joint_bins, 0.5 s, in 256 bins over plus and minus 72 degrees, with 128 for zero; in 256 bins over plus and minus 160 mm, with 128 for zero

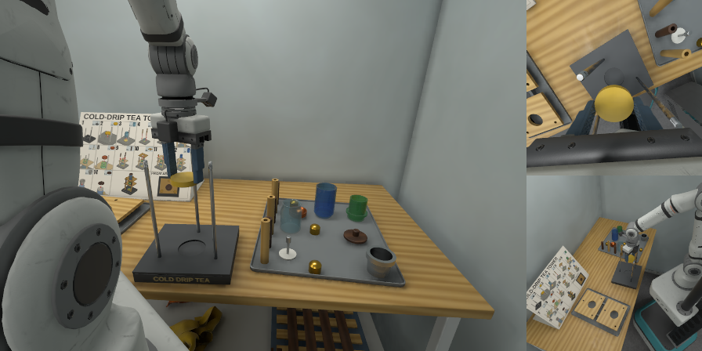R joints -40 8 129 0 44 24, 343 242 212, 0 0 -100, 28 -96 0, 58. Torso joints 496. Base. Camera 67 -223 414, 69 62 -37, 67 -74 2

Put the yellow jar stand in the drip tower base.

128 151 136 128 98 128 113 128 128 128 128
